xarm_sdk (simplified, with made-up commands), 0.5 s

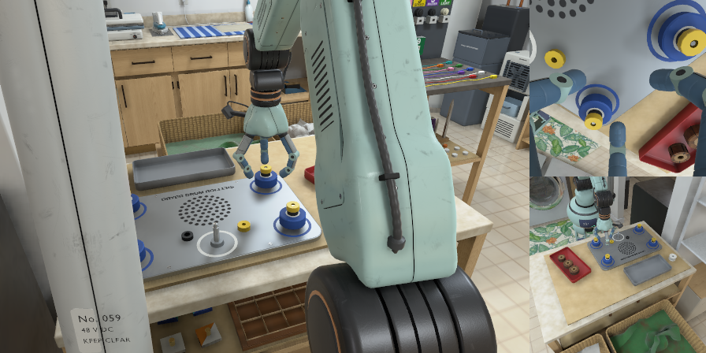R 478 87 121, 0 0 -100, 53 -85 0, 65, tips 0 -40 143, 35 21 143, -35 20 143. Base. Camera -246 112 524, 86 -3 -50, -3 -100 0
arm.set_servo_cartesian([477.7, 86.6, 120.7, -179.8, 0.1, 31.7])
arm.set_gripper_position(389)
arm.move_thumb(0.0, -40.4, 142.6)
arm.move_index(35.1, 20.5, 142.7)
arm.move_middle(-35.1, 20.1, 142.6)
base.move(0.0, 0.0, 0.0)

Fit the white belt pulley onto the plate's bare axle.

arm.set_servo_cartesian([477.7, 85.9, 120.8, -179.8, 0.1, 31.7])
arm.set_gripper_position(391)
arm.move_index(35.5, 20.2, 143.3)
arm.move_middle(-35.3, 20.8, 143.2)
base.move(-16.8, 58.7, 0.0)
